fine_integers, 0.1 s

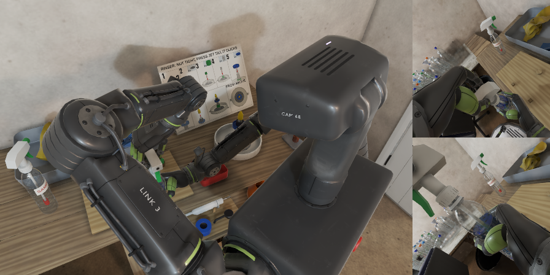R 417 69 944, -34 93 -14, 94 34 -1, 12, tips 14 28 121, 20 60 123, 4 52 124, -12 61 121, -27 85 109. L 430 37 1110, 1 1 -100, -55 -84 -1, 22, tips 17 -27 124, 20 -66 125, 4 -62 125, -12 -59 122, -28 -61 109. Base. Camera -39 350 1694, 48 -55 -68, -75 -67 1
41746,6932,94395,-10348,-14652,-8926,1239,1445,2845,12121,2025,5976,12329,418,5191,12447,-1183,6071,12088,-2749,8470,10947,42983,3742,110985,-30038,8928,-119,2197,1712,-2703,12410,1971,-6577,12523,399,-6222,12548,-1238,-5851,12163,-2791,-6096,10899,0,0,0

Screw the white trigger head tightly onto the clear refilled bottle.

41758,6939,94503,-10404,-14684,-8875,0,1874,5455,11314,1994,4549,11878,435,4446,12063,-1169,5856,12026,-2748,8476,10944,43014,3769,110998,-28278,13529,-121,722,1748,-5837,11152,2019,-4769,11899,454,-5177,12122,-1181,-5463,12003,-2796,-6101,10897,6,-1,-1
